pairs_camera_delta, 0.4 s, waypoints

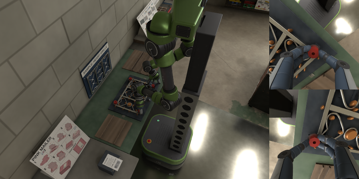R 165 -38 1815, -3 63 77, -100 -9 4, 19, tips 0 -19 144, 12 17 147, -12 15 146. L 42 171 1645, 3 59 80, 20 78 -59, 19, tips 0 18 144, 12 -16 146, -12 -18 146. Base. Camera 2211, -4 -65 -76

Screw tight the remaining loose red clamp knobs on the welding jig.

R: position x=+1 y=+1 z=-2 rotation rx=+0.5 ry=+14.7 rz=+17.4 grip=-15 thumb thumb_x=+0 thumb_y=+26 thumb_z=-12 index index_x=+0 index_y=-25 index_z=-11 middle middle_x=+0 middle_y=-21 middle_z=-10 | L: position x=-2 y=+0 z=-1 rotation rx=+0.6 ry=+11.2 rz=+14.0 grip=-15 thumb thumb_x=+0 thumb_y=-28 thumb_z=-14 index index_x=+0 index_y=+21 index_z=-9 middle middle_x=+0 middle_y=+24 middle_z=-10 | base forward=+0 left=+0 turn_left=+0.0
